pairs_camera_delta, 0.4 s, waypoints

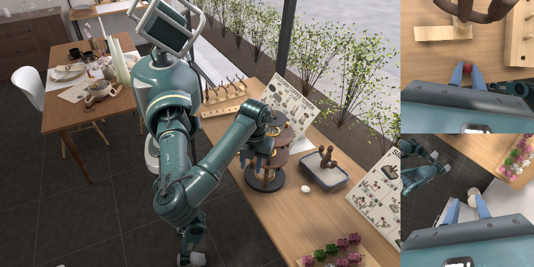R 155 102 813, 7 75 66, 90 24 -37, 36. L -30 -186 1794, 53 61 59, 8 65 -75, 21. Base. Camera 1053, -7 -75 -66

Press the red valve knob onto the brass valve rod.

L: position x=-1 y=-11 z=-11 grip=-9 | base forward=+0 left=+0 turn_left=+0.0
